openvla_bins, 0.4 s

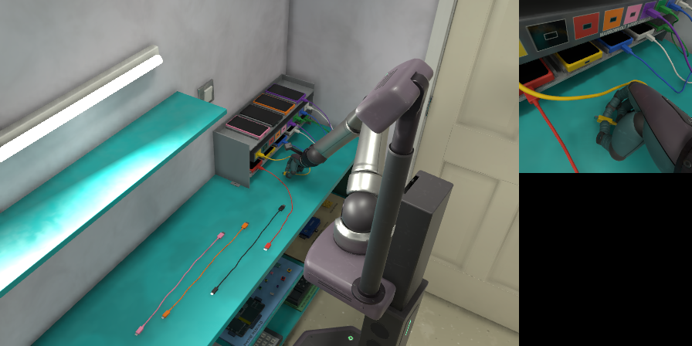R 108 8 2089, -45 72 52, 3 -57 82, 0, tips 18 36 106, 19 54 109, 7 44 63, -10 42 56, -22 42 51. Base. Camera 2165, 1 -77 -64

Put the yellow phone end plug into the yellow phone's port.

155 136 118 115 113 116 1 128 128 128 128 128 128 128 128 128 128 128 128 128 128 128 128 128 128
